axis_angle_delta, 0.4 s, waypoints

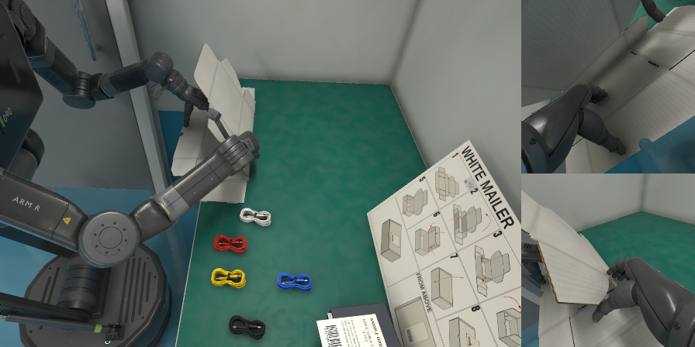R 528 69 865, -38 55 -74, 83 56 -1, 82, tips 15 -2 124, 21 94 125, 4 95 125, -12 95 122, -28 97 106. L 451 251 811, 9 -1 -100, -96 27 -9, 96, tips 15 12 123, 21 -106 124, 4 -107 125, -13 -107 122, -28 -104 102. Base. Camera 487 -681 1533, 12 69 -71, 99 -13 4

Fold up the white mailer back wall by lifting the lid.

right position: 5.0 -0.6 -0.7; rotation: 0.69 0.38 -0.61 22.5; gripper: 7.4; thumb: 0.0 0.8 0.1; index: 0.0 0.5 0.0; middle: 0.0 -0.7 0.0; ring: 0.0 -0.6 0.0; little: 0.1 -0.7 0.3
left position: -0.3 0.0 -1.3; rotation: 0.09 1.00 -0.04 3.1; thumb: 0.1 0.1 0.0; index: 0.0 0.0 0.0; middle: 0.0 0.2 0.3
base: 0.0 0.0 0.0
